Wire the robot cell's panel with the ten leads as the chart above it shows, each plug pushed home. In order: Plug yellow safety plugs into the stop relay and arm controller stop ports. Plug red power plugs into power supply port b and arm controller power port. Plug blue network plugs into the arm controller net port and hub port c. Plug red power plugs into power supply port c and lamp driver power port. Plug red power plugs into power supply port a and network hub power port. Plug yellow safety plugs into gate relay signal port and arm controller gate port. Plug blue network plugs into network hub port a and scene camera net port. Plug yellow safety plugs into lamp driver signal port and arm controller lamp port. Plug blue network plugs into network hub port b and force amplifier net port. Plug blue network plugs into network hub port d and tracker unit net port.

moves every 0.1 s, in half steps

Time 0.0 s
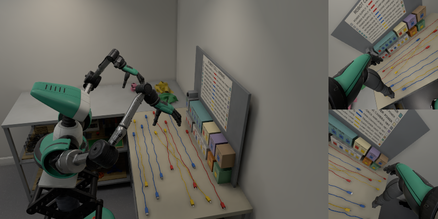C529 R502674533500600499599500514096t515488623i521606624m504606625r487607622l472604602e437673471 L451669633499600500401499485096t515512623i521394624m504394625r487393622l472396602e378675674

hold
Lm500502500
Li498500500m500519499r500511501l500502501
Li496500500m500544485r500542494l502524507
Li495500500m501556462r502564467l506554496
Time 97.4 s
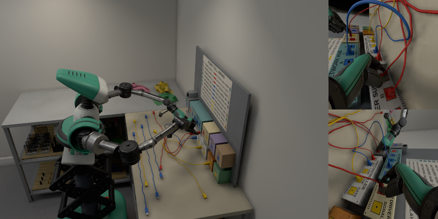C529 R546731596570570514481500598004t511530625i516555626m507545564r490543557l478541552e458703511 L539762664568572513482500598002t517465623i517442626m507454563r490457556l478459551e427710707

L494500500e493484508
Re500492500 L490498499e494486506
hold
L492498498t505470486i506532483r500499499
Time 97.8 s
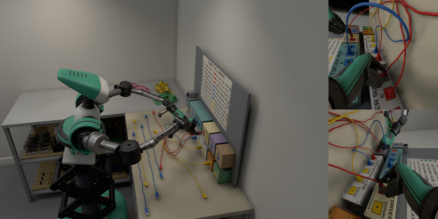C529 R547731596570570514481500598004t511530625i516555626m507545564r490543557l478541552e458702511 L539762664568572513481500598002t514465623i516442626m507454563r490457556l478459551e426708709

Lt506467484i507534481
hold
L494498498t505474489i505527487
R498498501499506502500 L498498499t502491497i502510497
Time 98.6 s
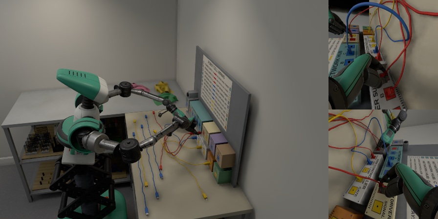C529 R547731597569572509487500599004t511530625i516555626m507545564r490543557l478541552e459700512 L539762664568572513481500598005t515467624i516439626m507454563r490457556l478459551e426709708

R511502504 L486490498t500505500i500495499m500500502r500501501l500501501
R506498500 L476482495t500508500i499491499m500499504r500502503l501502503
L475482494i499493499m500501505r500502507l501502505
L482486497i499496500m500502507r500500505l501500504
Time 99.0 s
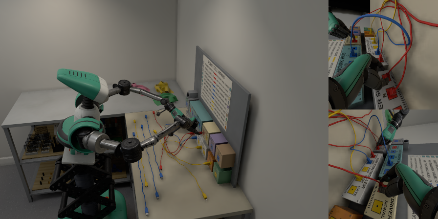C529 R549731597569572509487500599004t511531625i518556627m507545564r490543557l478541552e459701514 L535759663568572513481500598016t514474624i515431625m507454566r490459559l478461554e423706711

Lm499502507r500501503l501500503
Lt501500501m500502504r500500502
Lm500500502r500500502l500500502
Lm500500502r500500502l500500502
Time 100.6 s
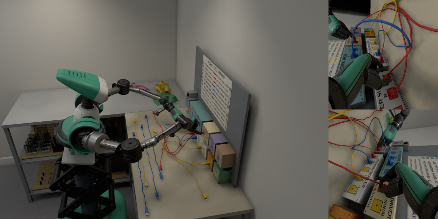C529 R549731596568572511484501599002t508532624i517553626m507545563r490543556l478542551e460702514 L534759663568572513481500598017t515475625i515430625m506457574r490460566l478461559e423705711

R484500504t509526491i503478490
R482500499t509518495i503484494m500500499
R485498495t508512497i501489496
R489498496i500490496
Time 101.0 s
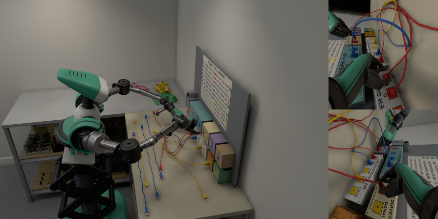C529 R546731596568572509487501599002t510532624i520555627m507545562r489544556l478542551e458701512 L534759663568572513481500598017t515475625i515430625m506457574r490460566l478461559e423705711

Rm500500501
Rt504511498i501488496r500499500
R498500499
Rr500499501
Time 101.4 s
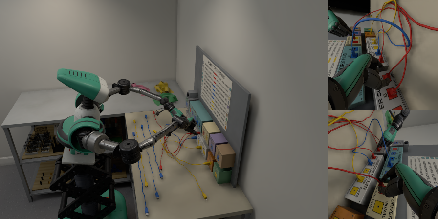C529 R546731596568572509486501599004t513531625i516556627m507545563r490543556l478542551e458701511 L534759663568572513481500598017t515475625i515430625m506457574r490460566l478461559e423705711

R498498499t502511497l501499501
hold
hold
hold
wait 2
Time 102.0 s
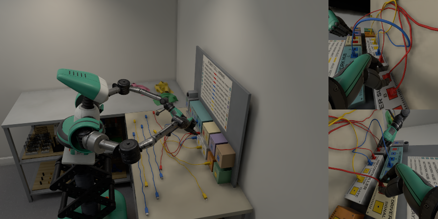C529 R546731596568572509486501599004t513531625i516556627m507545563r490542557l478541552e458701511 L534759663568572513481500598017t515475625i515430625m506457574r490460566l478461559e423705711

R504500499
R511500499500498500500
R515500500t501511497m500500501
R515500500
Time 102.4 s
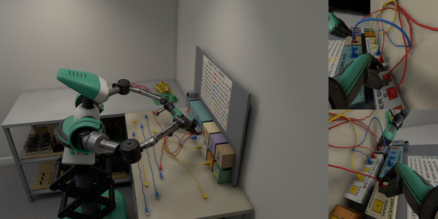C529 R548731596568572509486501599004t512531625i516556627m507545564r490542557l478541552e459701512 L534759663568572513481500598017t515475625i515430625m506457574r490460566l478461559e423705711

R512500502e505494510
R510500501
hold
R502500501
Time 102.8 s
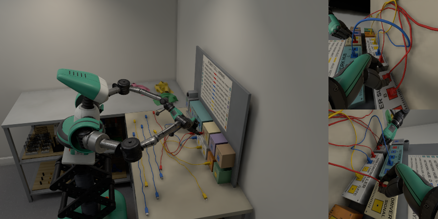C529 R550731596568573509486501599004t512531625i516556627m507545564r490542557l478541552e460701514 L534759663568572513481500598017t515475625i515430625m506457574r490460566l478461559e423705711

Rt501511497
hold
Rt501513497i502487496
Rt502520494i503480492
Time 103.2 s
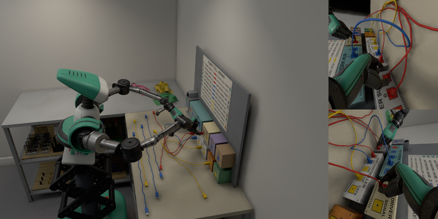C529 R550731596568573509486501599004t511531625i516555627m507545564r490542557l478541552e460701514 L534759663568572513481500598017t515475625i515430625m506457574r490460566l478461559e423705711

R504500499500498500500t504529489i506471486
R509500499500496500500t504531488i502470485
R510502501500490500500t507533486m500500499r500501499l500501499
R511504505500490500500t511535484i503468482
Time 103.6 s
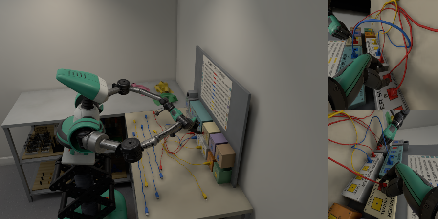C529 R551731595568572512482501598000t501534623i518549625m507545564r490543557l478541551e460701515 L534758663568572513481500598017t515475625i515430625m506457574r490460566l478461559e423705711

Rt517538482i505468480
Rt523535484i505473483m500500499
R501506502t522525490i504482487
Rt509506498i500501502
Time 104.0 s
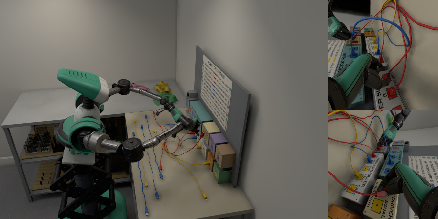C529 R552732597568573513480501598000t510558614i522523610m507546563r490543556l478542551e461702516 L534759663568572513481500598017t515475625i515430625m506457574r490460566l478461559e423705711

Rt508508497i500500501
Rt508509496
R500500500t507510496i501495496
Rt506509496
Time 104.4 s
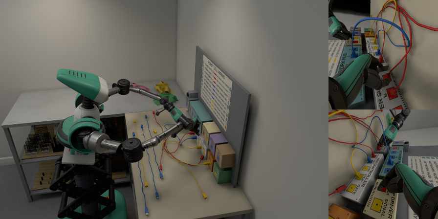C529 R552732596568572513480501598000t512560614i522525613m506547564r490543556l478542551e461702516 L534759663568572513481500598017t515475625i515430625m506457574r490460566l478461559e423705711

hold
Rt505503499i500501501m500500498r500501498l500501498
Rt504496503i499508506m500501498
R496498501500502500500t503488506i498515510r500501498
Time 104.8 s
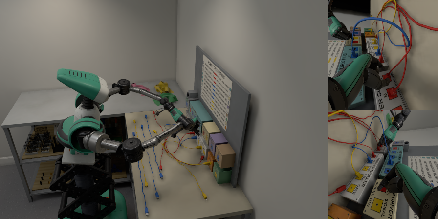C529 R552732596568572513481501598000t511558616i521529616m506548563r490544555l478543549e461702516 L534759663568572513481500598017t515475625i515430625m506457574r490460566l478461559e423705711

R491496501500508500500t502481507i497521510r500501498
R489496503500510500500i499517508m500497500r500499501l501499502
R491496501m500496502r500498503l501498503
Rm500497504r500498505l501498504
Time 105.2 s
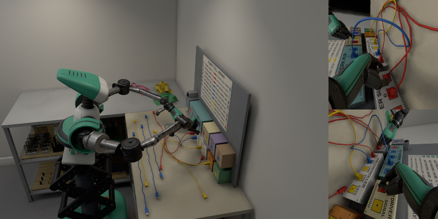C529 R550731596568572509485501599000t509547619i519538621m506545564r490542556l478541551e460701514 L534759663568572513481500598017t515475625i515430625m506457574r490460566l478461559e423705711

Rt504492503l501499503
Ri501510504m500499503r500499503l501499502
R490500499t504493502l500500502
R478498495500502500500t503494502l500500501
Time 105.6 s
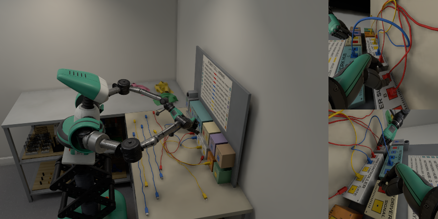C529 R549732596568573509485501599000t509545620i520541622m506544567r490541560l478540554e459701514 L534759663568572513481500598017t515475625i515430625m506457574r490460566l478461559e423705711

R480498496i501507503m500500501
R490498497
R498500499499500502500
Ri501506502
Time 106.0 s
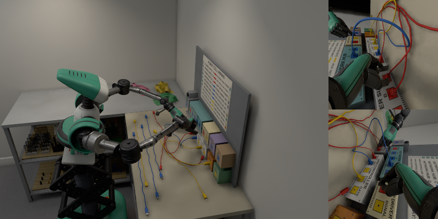C529 R547731596568573509486501599000t509544620i520543623m506544568r490541560l478540554e458701511 L534759663568572513481500598017t515475625i515430625m506457574r490460566l478461559e423705711

Rt502495501
Ri502506502
R496500499t502494501i501506502m500500501r500500501l501500501
R493500496t501491502i500509503m500500503r500500502l501499502
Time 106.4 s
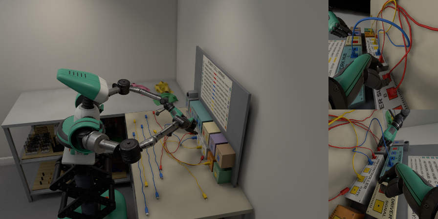C529 R546731595568573509486501599000t511537622i522552626m506544569r490541561l479540555e458701511 L534759663568572513481500598017t515475625i515430625m506457574r490460566l478461559e423705711

R483506487t501488502i498515502m500500505l500499504
R470514474501498498500t501490502i497515501m500500505r500500502l500499504
R462528461t502494501r500500502
R463540449501496498500i498505499r500500502
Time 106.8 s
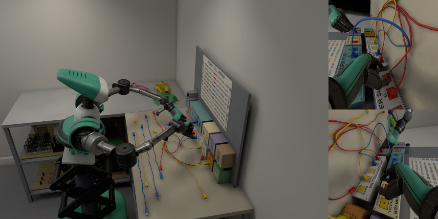C529 R540735590569572510485501599012t512528623i519566627m506544574r490541563l479539559e454702505 L534759663568572513481500598017t515475625i515430625m506457574r490460566l478461559e423705711

R475554446r500500502
R489560446501496498500t501500500i498500499
R506566452r500500502e481522480
R517568457501498498500t501501501i498500500r500499501e490522491
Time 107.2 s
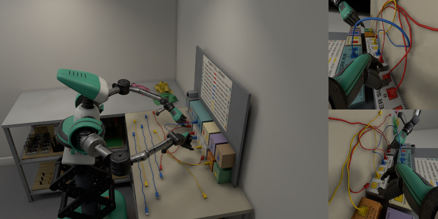C529 R539748579569571512483501599012t514527623i517566626m506544574r490541565l479539559e448708497 L534759663568572513481500598017t515475625i515430625m506457574r490460566l478461559e423705711

R529568465501498498500r500499501e505528506
R540566472500496500500t502501501i499499500e514532517
R543558484t501501500i499499499e520530525
R541546489501498498500e521526527
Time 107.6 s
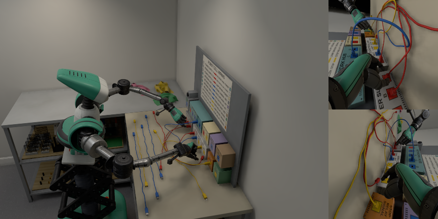C529 R547762574569571513481500598011t515528624i516565625m506544574r490540566l479539559e450714500 L534759663568572513481500598017t515475625i515430625m506457574r490460566l478461559e423705711

R530528497501500498500
R517514499
R506504500
hold
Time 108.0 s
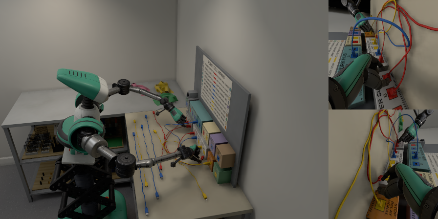C529 R551764574569571514481500598011t515529624i515565625m506544574r490540566l479539559e452716504 L534759663568572513481500598017t515475625i515430625m506457574r490460566l478461559e423705711

hold
R500502500
R501506498
R501514496
R504522495
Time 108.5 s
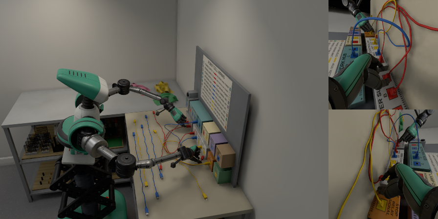C529 R551766573569571514481500598011t515529624i515565625m506544574r490540566l479539559e452717504 L534759663568572513481500598017t515475625i515430625m506457574r490460566l478461559e423705711

R503526497
R501522498
R500514500
R500506500
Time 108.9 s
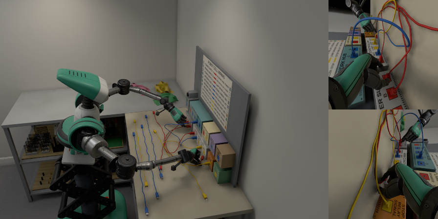C529 R551770573570571514481500598011t514529624i515565625m506544574r490540566l479539559e452719504 L534759663568572513481500598017t515475625i515430625m506457574r490460566l478461559e423705711

hold
hold
R501502498t501502500i500499500
R501500498t501504500i500497500
hold
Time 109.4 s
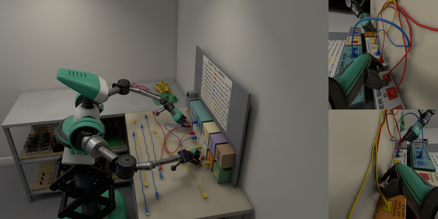C529 R551770573570571514481500598008t514530624i515564625m506544574r490540566l479539559e452719504 L534759663568572513481500598017t515475625i515430625m506457574r490460566l478461559e423705711

R500500500t501504500
Rt501504500i501496500
Rt500504500
Rt500504500i500496500
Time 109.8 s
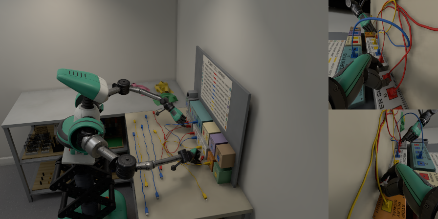C529 R551770573570571514481500598003t515535624i516561625m506544574r490540566l479539559e453719505 L534759663568572513481500598017t515475625i515430625m506457574r490460566l478461559e423705711

Rt500504500i500495500
Rt500504500
Rt501504500i501495500
Rt500504500i501493500
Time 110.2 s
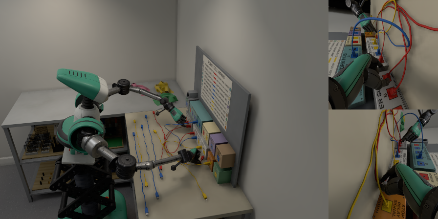C529 R551770573570571514481500598000t515539624i516559626m506544574r490540566l479539559e452719505 L534759663568572513481500598017t515475625i515430625m506457574r490460566l478461559e423705711

Rt500505500
Rt500506500i501491498
Rt500506499i502490497
Rt500506499
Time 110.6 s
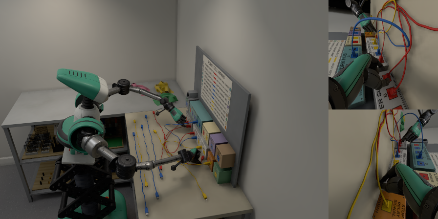C529 R551770573570570514481500598000t515541625i516555626m506544574r490540566l479539559e452719504 L534759663568572513481500598017t515475625i515430625m506457574r490460566l478461559e423705711

Rt500504498i501493498
Rt501508497i502489497m500500498r500500498l500500499
R498502499t501513495i503485495m500500497r500500497l501500497
R494502498500502500500m500500497
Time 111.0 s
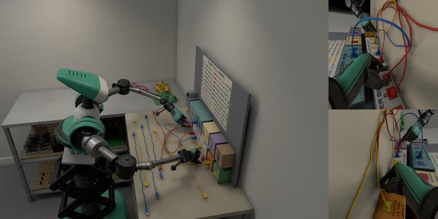C529 R551770573570570513481500598000t515543624i518552626m506544571r490540563l479539557e452719504 L534759663568572513481500598017t515475625i515430625m506457574r490460566l478461559e423705711

R487502500500504500500i502486495m500500497r500500497
R479502502500504500500m500500497r500500497l501500498
R470502503499506502500m500500497l500500498
R463500503500508500500m500500497r500500497l500500498
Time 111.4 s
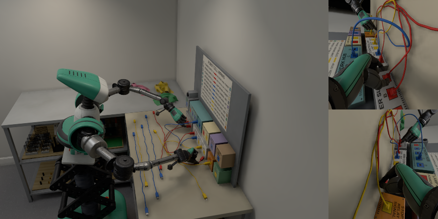C529 R547770573570571511485500599000t513543624i517552626m506544568r490540561l479539555e450718501 L534759663568572513481500598017t515475625i515430625m506457574r490460566l478461559e423705711

R461498505500508500500m500500497l500500498
R463498505500508500500t503511496i502488496m500500497r500501497l500501498e484478478
R471498506500506500500t502508497i501491497m500500497l500501498e491478487
R478498504500506500500t502505498i501494498m500501498l500501499
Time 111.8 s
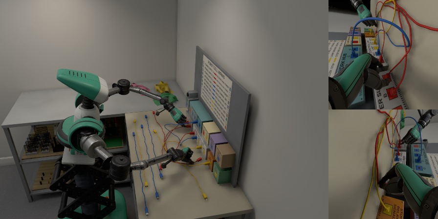C529 R540770574571570507490500599000t513542624i517551625m506544565r491541558l479540552e447714497 L534759663568572513481500598017t515475625i515430625m506457574r490460566l478461559e423705711

R487498502t502506498i501494498m500501500r499502500l500501500
R494500500t502508498m500500502r499501501
Rt503510497i501492497
Rt503512497i501491497m500500501r500501500
